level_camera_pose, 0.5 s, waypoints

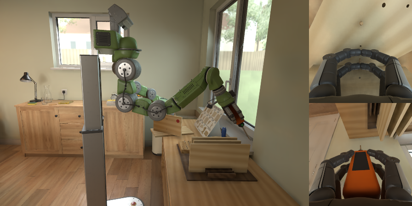R 407 247 843, 57 82 -5, 9 0 100, 28, tips 18 -21 144, 18 23 145, -18 27 146, -18 -24 145. L 153 604 1625, -6 99 -10, 85 0 -52, 0, tips 18 7 130, 18 -6 131, -18 -6 129, -18 6 129. Base. Camera 1362, 0 20 98, 100 -1 0
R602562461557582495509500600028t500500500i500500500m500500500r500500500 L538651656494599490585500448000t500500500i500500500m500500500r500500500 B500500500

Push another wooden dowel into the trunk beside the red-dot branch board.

R602561461557582495509500600014t499535481i505451468m505448469r505549469 L538651656494599490585500448001t500499499i500503498m500502500r500497500
